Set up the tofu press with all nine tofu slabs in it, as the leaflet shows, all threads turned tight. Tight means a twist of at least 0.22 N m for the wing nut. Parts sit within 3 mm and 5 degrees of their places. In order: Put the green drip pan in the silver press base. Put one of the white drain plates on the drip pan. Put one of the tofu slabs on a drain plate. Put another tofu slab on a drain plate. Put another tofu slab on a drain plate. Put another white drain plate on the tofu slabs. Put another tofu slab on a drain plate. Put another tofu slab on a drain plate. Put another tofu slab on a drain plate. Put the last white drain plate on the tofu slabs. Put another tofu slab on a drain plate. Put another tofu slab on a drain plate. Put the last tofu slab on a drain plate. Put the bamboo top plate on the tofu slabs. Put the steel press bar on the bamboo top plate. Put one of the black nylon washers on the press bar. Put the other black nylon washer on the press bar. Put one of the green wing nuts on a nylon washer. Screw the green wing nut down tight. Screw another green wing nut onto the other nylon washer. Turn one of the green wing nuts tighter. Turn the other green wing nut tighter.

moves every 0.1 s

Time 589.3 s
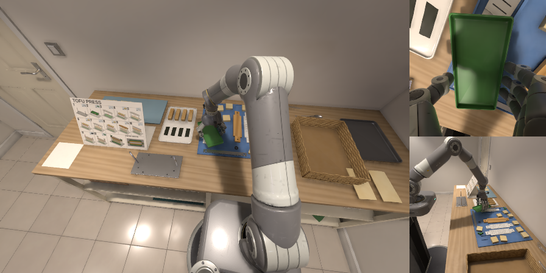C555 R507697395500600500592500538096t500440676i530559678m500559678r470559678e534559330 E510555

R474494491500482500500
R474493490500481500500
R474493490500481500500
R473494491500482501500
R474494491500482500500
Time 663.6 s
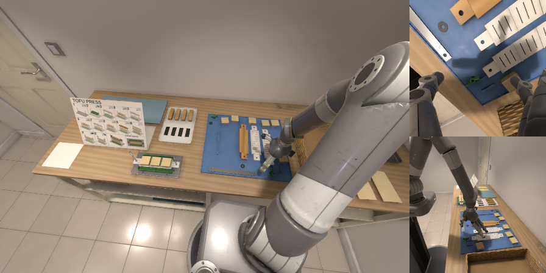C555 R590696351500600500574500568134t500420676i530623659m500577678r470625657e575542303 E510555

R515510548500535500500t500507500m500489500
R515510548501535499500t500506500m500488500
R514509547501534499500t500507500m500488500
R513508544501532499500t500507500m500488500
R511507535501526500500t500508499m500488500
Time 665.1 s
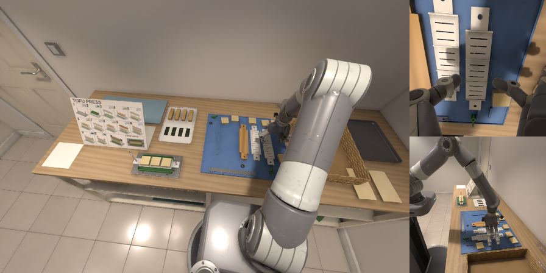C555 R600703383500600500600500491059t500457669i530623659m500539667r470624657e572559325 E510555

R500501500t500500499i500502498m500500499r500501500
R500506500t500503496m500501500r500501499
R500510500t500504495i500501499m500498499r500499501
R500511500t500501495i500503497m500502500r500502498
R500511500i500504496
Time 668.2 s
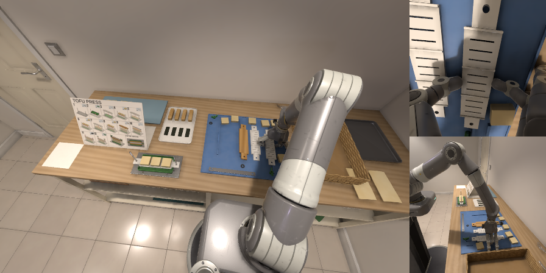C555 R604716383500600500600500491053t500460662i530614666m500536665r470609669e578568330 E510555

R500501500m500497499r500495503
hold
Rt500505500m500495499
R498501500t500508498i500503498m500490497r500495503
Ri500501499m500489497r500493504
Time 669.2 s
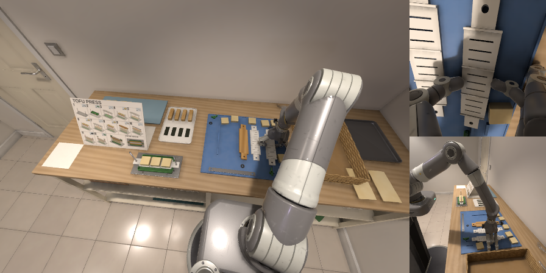C555 R604716383501600500600499491048t500463661i530607671m500534663r470605671e577567329 E510555

Rt500504499m500493498r500494503
Rt500505499i500501499m500492498r500492504
Ri500499500
Rt500506499i500497501
R496501500i500495503
R496499500i500493504
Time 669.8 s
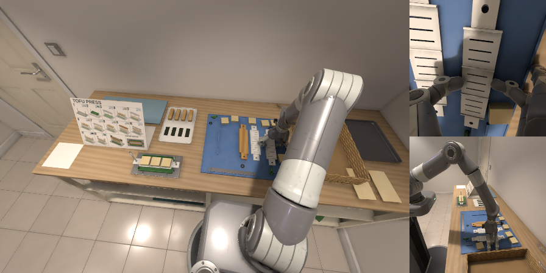C555 R604716382500600500600500491049t500462661i530607670m500534663r470605671e577567329 E510555

R496497500i500492504
R497494500t500507497i500494503m500491497
R496492500i500494503r500491504
R497491500i500493503r500492504
R499487500
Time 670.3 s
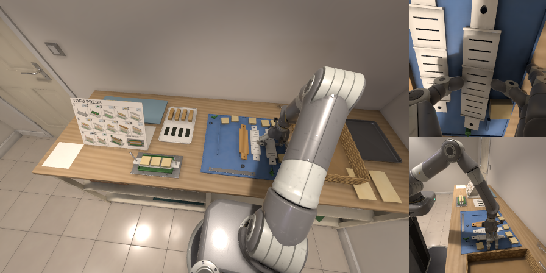C555 R604712382500600500600500491048t500462662i530600674m500534663r470596675e577565328 E510555

R501484500i500495502
R500483500
R500485500
R500491500
hold
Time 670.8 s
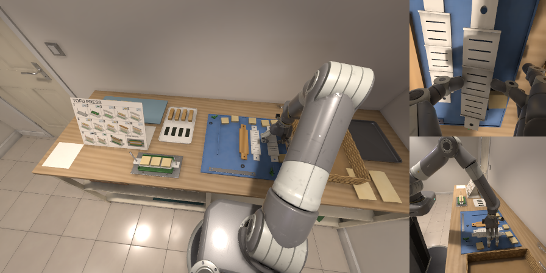C555 R604705382500600500600500491048t500462662i530595676m500534663r470594676e575560325 E510555

hold
hold
R486497498500497500500
R471494495500493501500
R458491493499489501500
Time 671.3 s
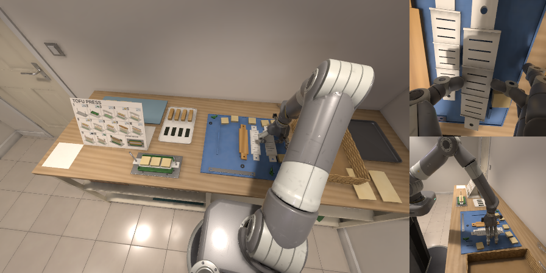C555 R598704381500600500600500496048t500462662i530595676m500534663r470594676e572558324 E510555

R451490491498487501500
R448490491498486502500
R448490491499486502500
R449490491499486502500
R448490490498486502500
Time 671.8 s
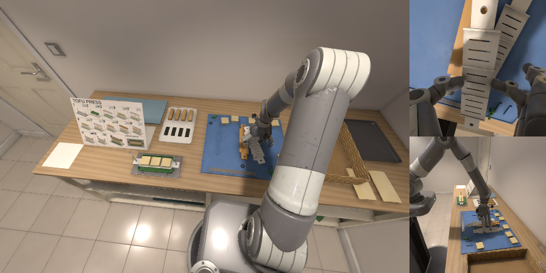C555 R570698377498600498597503523048t500462662i530595676m500534663r470594676e561550320 E510555

R447490490498487502500e483490492
R448489491499487502500
R449489491499486502500
R449490491498486502500
R448490491498486502500
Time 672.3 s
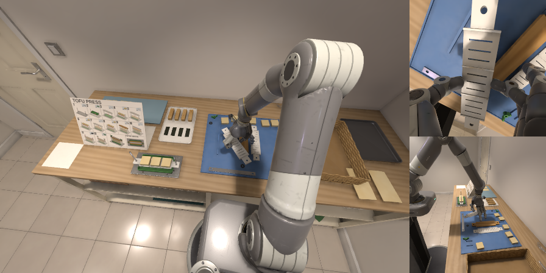C555 R541692371496600495588506547048t500462662i530595676m500534663r470594676e550544316 E510555

R448490491499486502500
R448490491499486502500
R448489491498487502500
R448489492499487502500
R449490491499486502500
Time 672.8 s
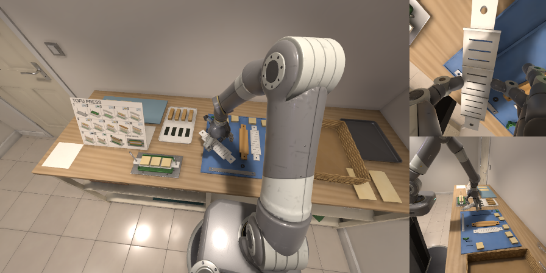C555 R513687366495599491573510568048t500462662i530595676m500534663r470594676e540542313 E510555

R448490490499486502500
R448490491499487502500
R449491491498487502500e485504504
R448492491498486502500e485506505
R448493492499486502500e483507505
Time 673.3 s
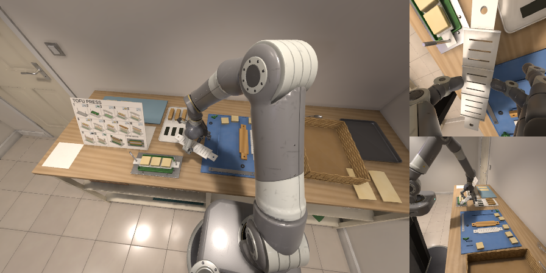C555 R484682361495599487552514584048t500462662i530595676m500534663r470594676e530544314 E510555

R448494491499486502500e481508505
R448495491499486503500e481510506
R448496491499487503500e480512507
R448497491500487503500e478513507
R447498490500486503500e477515508
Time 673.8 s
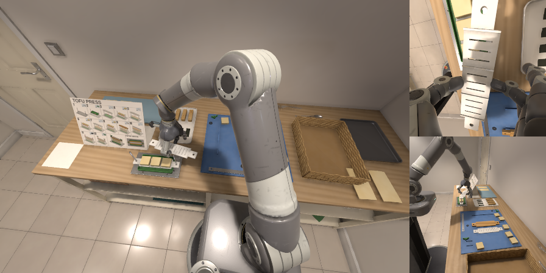C555 R455679356494599484527516595048t500462662i530595676m500534663r470594676e518550317 E510555

R447499490499486503500
R450500491499488503500t500507496m500492498
R460500493500490503500
R472500495500493503500
R485499497500496502500
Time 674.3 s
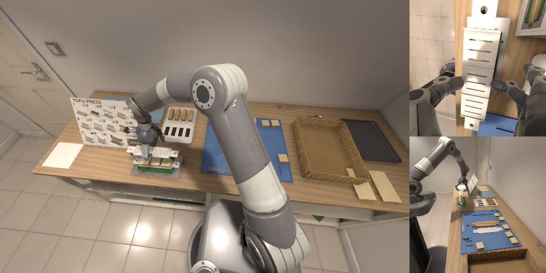C555 R431679352494598482506518598049t500462661i530595676m500534663r470594676e507558321 E510555

hold
hold
hold
hold
R500504500501500500500
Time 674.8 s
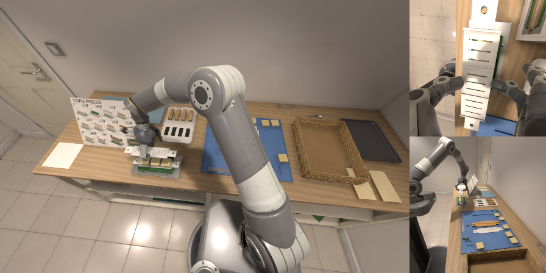C555 R430679352493598482504518598049t500462661i530595676m500534663r470594676e506559321 E510555

R500509500
R500511500501500500500
R500510500
R500510500501500501500
R500512500
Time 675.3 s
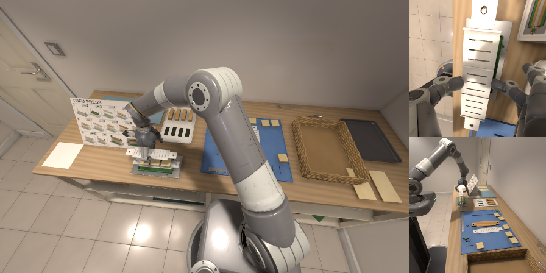C555 R429685352493598484504517599049t500462661i530595676m500534663r470594676e505561322 E510555

R501519500
R501526500
R500529500
R500528500
R500525500
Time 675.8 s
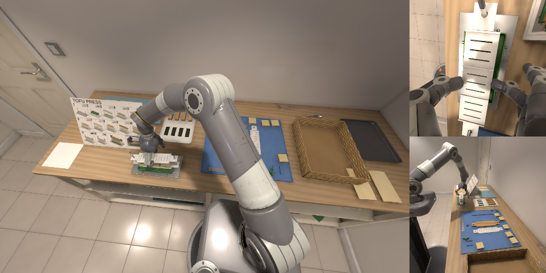C555 R429698352493598484504517599049t500462661i530595676m500534663r470594676e502568326 E510555

R500521500t500506498m500494499
R500512500t500502499m500498499
R500504500t500499501m500500501
R501501500t500498503m500502504
Rt500498505m500502506
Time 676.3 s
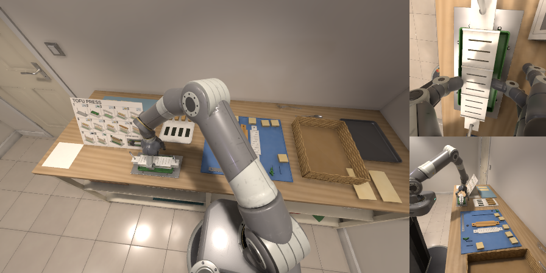C555 R429704352492598484504516599051t500461662i530595676m500535665r470594676e500571327 E510555

Rt500498504m500502504
hold
R500498500
R500487500t500500499
R503475501
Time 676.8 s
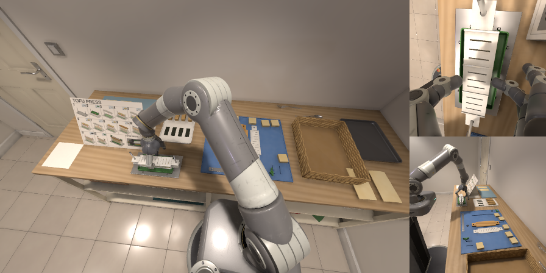C555 R430701352492598484504516599055t500459666i530595676m500537669r470594676e501570326 E510555

R517471507t500499500i500512494m500501500r500513494
R532473513501500499500i500520489m500502500r500520489
R541477519i500520488r500523485e530480499
R544479519i500517488m500502500r500518487
R545480519500500499500i500512491r500512491
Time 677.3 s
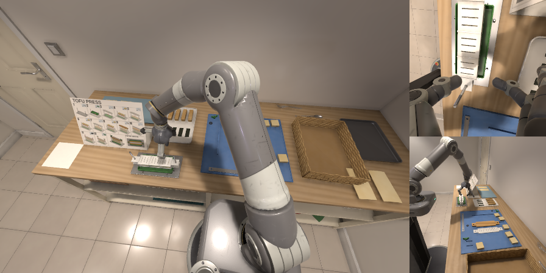C555 R449687360493599486504515599058t500458666i530618663m500539669r470619661e514558324 E510555

R545480519i500508493r500507494
R544480519500500499500i500504496m500501500r500503497
R544481520501499499500i500501499
R544481519i500505496r500505496
R543481518i500505496r500505496
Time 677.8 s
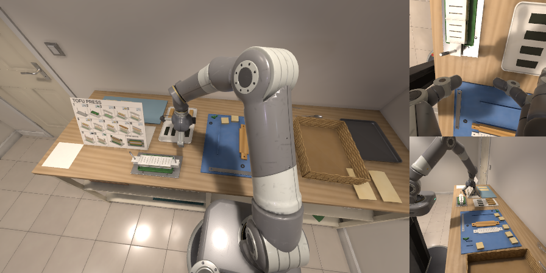C555 R473676371493599487504513599059t500458666i530623658m500540669r470621660e529550320 E510555

R535484515500500499500
R524490511
R512495506
hold
hold
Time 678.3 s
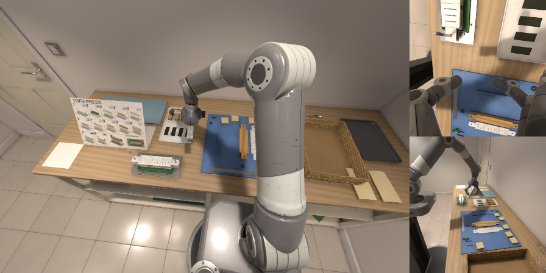C555 R482672375494599487504513599059t500458666i530623658m500540668r470624657e535547319 E510555

hold
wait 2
Rt500493505i500497502m500507504r500495504
Rt500477511i500486510m500523510r500485511
Rt500464512i500475516m500534511r500474517
Rt500457505i500479512m500541505r500472516
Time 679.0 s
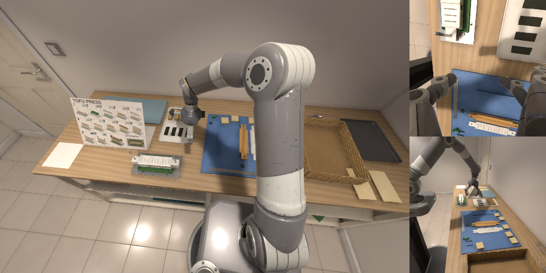C555 R482672375494599487504513599098t500439676i530607671m500561678r470611667e534547319 E510555

Rt500469500i500488506r500479511
hold
Ri500495501m500507499
Rt500497499
R502500500t500502500i500492501m500496500r500495501
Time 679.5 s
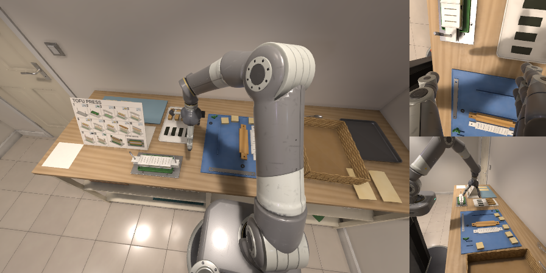C555 R482672375494599487504513599153t500409676i530591678m500591678r470591678e534547319 E510555

R512503505501500500500t500511500i500487500m500488500r500487500
R524506511t500512500m500488500
R536509516501500500500t500510499i500490499m500489499r500490499
R544511518502500500500t500508499i500489499m500489499r500489499
R546512519502500499500t500506500i500488500m500489500r500488500e522505507
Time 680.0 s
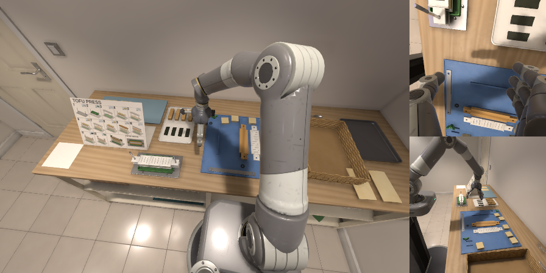C555 R497676381495599489503511599129t500422676i530574678m500574678r470575678e540548320 E510555

R546511520502499499500t500506500i500488500m500488500r500488500e521507508
R547511521502499499500t500507500i500487500m500487500r500487500
R546512519t500508499i500488500m500488500r500487500
R546511519502500499500t500508499i500488500m500488500r500487500
R546511520t500509499i500487500m500488500r500487500
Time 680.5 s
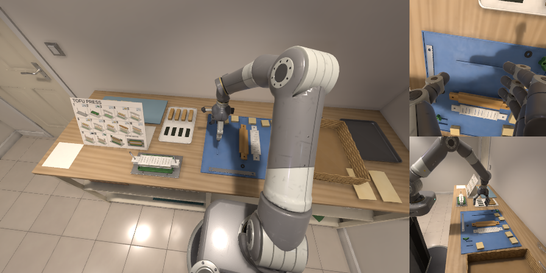C555 R522683392496600492503508600101t500432676i530556678m500556678r470555678e551552324 E510555

R546512520502500499500t500510500i500488500m500488500r500488500
R546512520503499499500t500511500i500495500m500495500r500495500
R546511520t500512500i500495500m500495500r500495500
R546511519502500499500t500511500i500496500m500496500
R546512520502500499500t500511500
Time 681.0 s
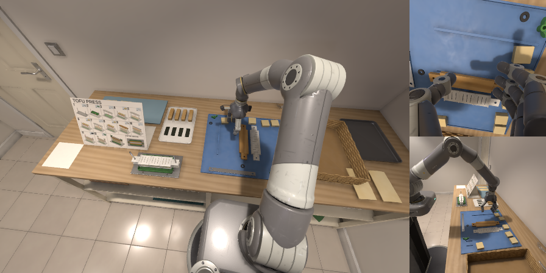C555 R547689403497600495502505600076t500446676i530545678m500545678r470544678e562560329 E510555

R545512520502500499500t500502500i500498500m500498500
R546511520502500499500t500504500i500496500m500496500r500496500
R547511519503499499500t500505500i500499500m500499500r500499500
R546512519t500504500i500499500m500498500r500499500e523522506
R546512520502500499500i500501500m500501500r500501500
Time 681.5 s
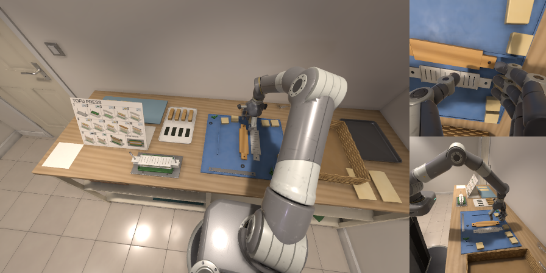C555 R573695414498600498501502600065t500453676i530541678m500541678r470542678e573571333 E510555

R546512520502500499500t500502500
R545511520503500499500
R545511520
R544511519502499499500
R535509515502499499500
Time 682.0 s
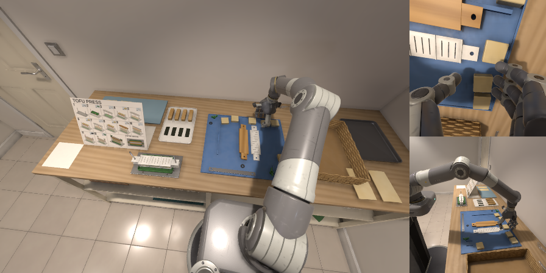C555 R598702425499600501500499600064t500455676i530542678m500542678r470542678e582588338 E510555

R524506510
R513503505
hold
R500505501
R500510500
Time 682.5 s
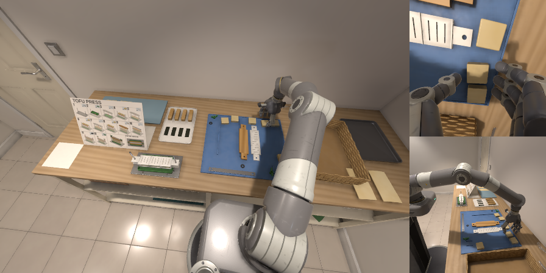C555 R605704428500600502500498600064t500455676i530542678m500542678r470542678e584594339 E510555

R500508500
hold
R499499500501500500500
hold
hold
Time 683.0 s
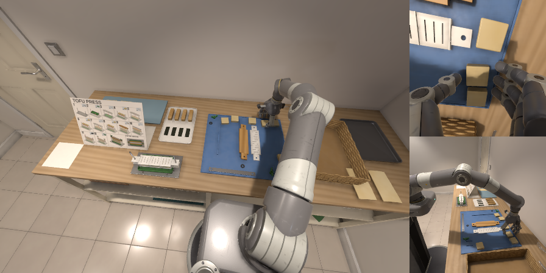C555 R604706428500600503500497600064t500455676i530542678m500542678r470542678e584594339 E510555

hold
R500502499
R500504499500501500500
R500505500
R500505500
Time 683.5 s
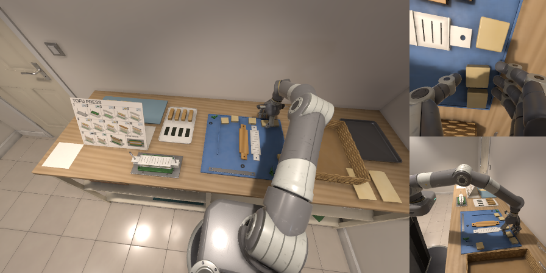C555 R604708428500600503501497600064t500455676i530542678m500542678r470542678e584595339 E510555

R500504500
R500504500
R500505500
R500505500t500504500i500496500m500496500r500496500
R500505500t500510500i500495500m500495500r500495500
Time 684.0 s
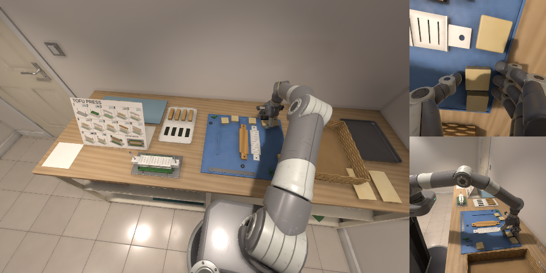C555 R605711428500600503501497600062t500456676i530541678m500541678r470541678e584597340 E510555

R500505500t500505500
Rt500505500i500495500m500495500r500495500
Rt500504500i500495500m500495500r500495500
Rt500502500i500499500m500499500r500499500
Rt500505499i500499500m500499500r500499500
